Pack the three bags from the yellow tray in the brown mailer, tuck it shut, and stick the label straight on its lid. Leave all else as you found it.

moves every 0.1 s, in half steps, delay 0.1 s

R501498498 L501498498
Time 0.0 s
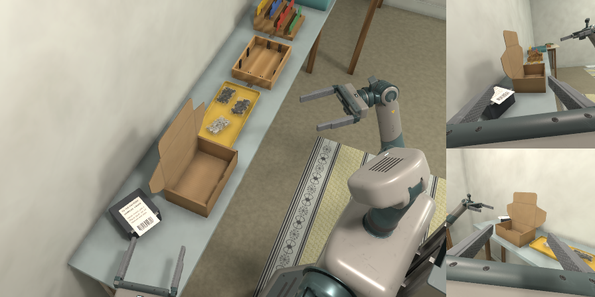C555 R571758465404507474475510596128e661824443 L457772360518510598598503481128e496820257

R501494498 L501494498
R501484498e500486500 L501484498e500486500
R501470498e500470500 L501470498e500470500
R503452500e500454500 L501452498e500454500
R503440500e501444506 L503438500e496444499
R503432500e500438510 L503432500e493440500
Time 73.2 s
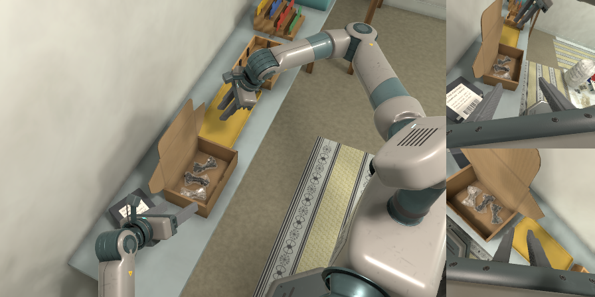C555 R501761469458590509481482596030e606712497 L472752380542564565590463479086e457734255

R491462495510458471500 L471500541466516529500
R486468498510458471500 L470500543465518530492
R477474501510458471500 L470500543465518530500
R472480505511458472500 L470500543465518530493
R466484508510458474500 L470498540465516530500
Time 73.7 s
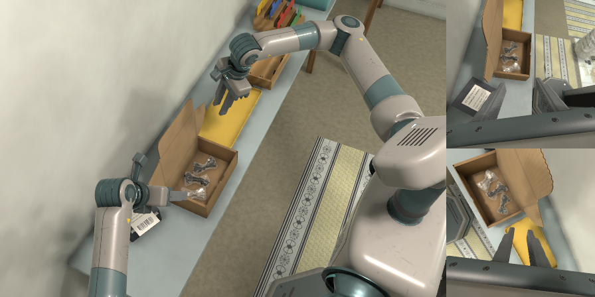C555 R498754468475597505450482585030e593705496 L465753389533584542594476474071e449721279

R461488511510458474500 L470496540467518532492
R460490512510458474500 L467496540468518530500
R457492515511458472500 L469496542466518529493
R456492514511458472500 L467496540466516529500
R458492514510460474500 L469494542467516532492
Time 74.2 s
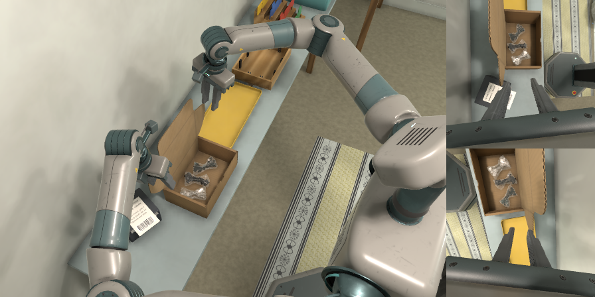C555 R490752471492599507424490565030e576700491 L459753398518597517594488467049e449709304

R464494511509466478500 L468492539468516530500e531434613
R472492510509474484500 L470492537469516529489e536430607
R485496505506484490500e465478479 L474492533473514524500e538430593
L480494525480512520500e533452575
L487492515488506513500e523470547
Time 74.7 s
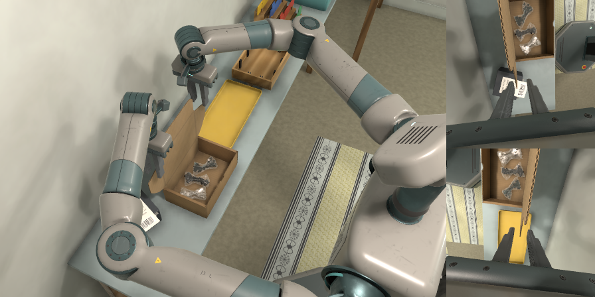C555 R483752474505599512411499545030e562696484 L452752406499600493591498458030e455695326

Le511488523
hold
hold
hold
hold
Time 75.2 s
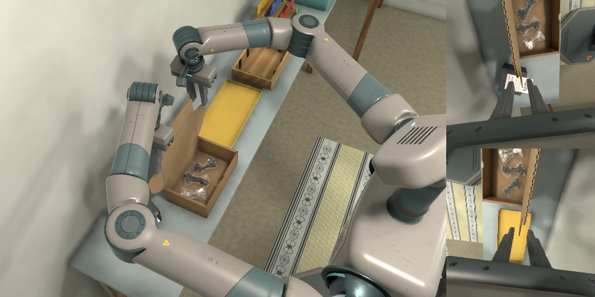C555 R483751474506599513410500544030e562694484 L450751408493599488589500455030e458691331

hold
hold
R501496496
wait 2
R501514499 L498516493500502500500
R501532499 L498534490
R501548501 L498548487
R501550501 L496550489500502500500
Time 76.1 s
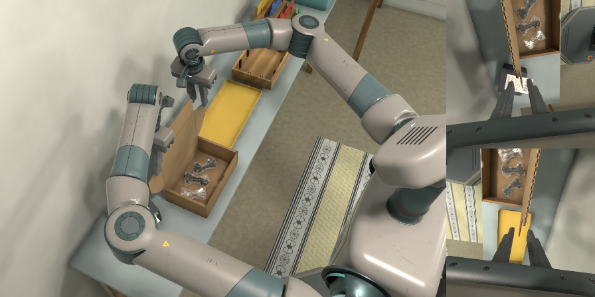C555 R483753474506599513410500545030e562695484 L450753408493599488589500455030e457693331

R503546503 L496548489
R506540502 L498542490
R504526501 L501528493
R503512500
hold
